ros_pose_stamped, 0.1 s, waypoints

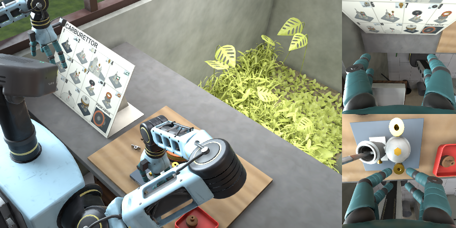R 359 -105 103, 0 0 -100, -5 -100 0, 27, tips 18 -22 131, 19 22 131, -19 21 131, -19 -21 131. L 371 432 274, 0 0 -100, 0 -100 0, 112, tips 19 66 131, 19 -66 131, -19 -66 131, -19 66 131. Base. Camera -143 -593 1054, 55 48 -69, 69 -73 4
right_pose: {position: {x: 0.3595, y: -0.1050, z: 0.1029}, orientation: {x: 1.000, y: -0.027, z: -0.001, w: 0.002}}
right_gripper: {position: 0.0274}
right_thumb: {thumb_x: 0.0181, thumb_y: -0.0216, thumb_z: 0.1310}
right_index: {index_x: 0.0186, index_y: 0.0220, index_z: 0.1310}
right_middle: {middle_x: -0.0186, middle_y: 0.0212, middle_z: 0.1309}
right_ring: {ring_x: -0.0186, ring_y: -0.0214, ring_z: 0.1308}
left_pose: {position: {x: 0.3707, y: 0.4323, z: 0.2743}, orientation: {x: 1.000, y: 0.000, z: -0.001, w: 0.001}}
left_gripper: {position: 0.1117}
left_thumb: {thumb_x: 0.0186, thumb_y: 0.0661, thumb_z: 0.1310}
left_index: {index_x: 0.0186, index_y: -0.0661, index_z: 0.1310}
left_middle: {middle_x: -0.0186, middle_y: -0.0661, middle_z: 0.1310}
left_ring: {ring_x: -0.0186, ring_y: 0.0661, ring_z: 0.1310}
base: {forward: 0.0000, left: 0.0000, turn_left: 0.000}

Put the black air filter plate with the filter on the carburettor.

right_pose: {position: {x: 0.3691, y: -0.1026, z: 0.1503}, orientation: {x: 1.000, y: -0.023, z: 0.000, w: 0.001}}
right_gripper: {position: 0.0266}
right_thumb: {thumb_x: 0.0181, thumb_y: -0.0213, thumb_z: 0.1311}
right_index: {index_x: 0.0186, index_y: 0.0210, index_z: 0.1310}
right_middle: {middle_x: -0.0186, middle_y: 0.0221, middle_z: 0.1313}
right_ring: {ring_x: -0.0186, ring_y: -0.0221, ring_z: 0.1302}
left_pose: {position: {x: 0.3707, y: 0.4325, z: 0.2742}, orientation: {x: 1.000, y: 0.000, z: -0.001, w: 0.000}}
base: {forward: 0.0002, left: -0.0003, turn_left: 0.000}
